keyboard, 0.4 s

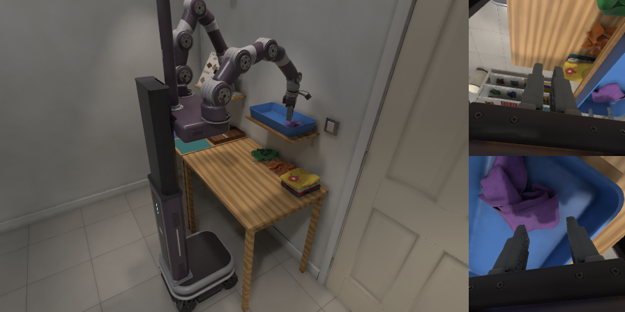R 324 538 1385, 4 100 9, -30 9 -95, 53. L -19 443 1471, 16 95 -26, 84 0 54, 14. Base. Camera 951, 1 50 86, 100 -2 0

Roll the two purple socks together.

R> d1 f30 x10
